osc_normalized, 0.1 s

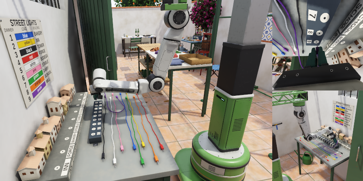R 817 -164 86, 23 -53 -81, 92 39 0, 11. Base. Camera 681 929 562, -12 -92 -38, -99 15 -3

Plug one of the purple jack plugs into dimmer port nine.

[0.000, 0.001, -0.003, 0.000, 0.000, 0.000, 0.99, 0.000, 0.000, 0.000]
